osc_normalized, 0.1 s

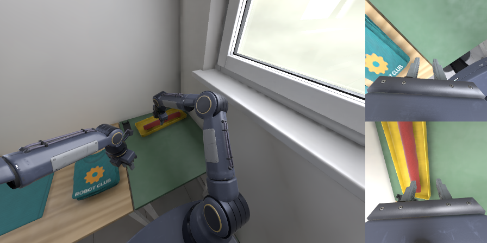R 662 -192 128, 34 4 -94, -93 -11 -35, 48. L 410 54 145, 0 0 -100, -75 -67 0, 32. Base. Camera 46 -40 692, 64 -35 -68, -47 -88 0

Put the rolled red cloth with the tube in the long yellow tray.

[-0.023, 0.019, 0.013, 0.000, 0.000, 0.000, 0.12, -0.003, 0.003, 0.002, 0.000, 0.000, 0.000, 0.43, 0.000, 0.000, 0.000]
